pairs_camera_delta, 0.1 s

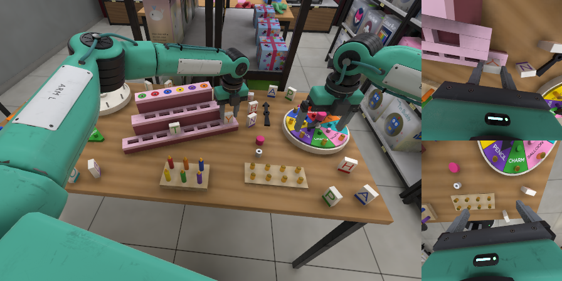R 308 -40 584, 0 67 74, 100 -1 1, 110. L 68 -98 783, -2 67 75, 96 -19 20, 42. Base. Camera 1391, 0 -67 -74

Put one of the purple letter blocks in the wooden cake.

R: position x=+0 y=+0 z=+0 rotation rx=+0.0 ry=+0.0 rz=+0.0 | L: position x=+1 y=-6 z=-6 | base forward=+0 left=+0 turn_left=+0.0
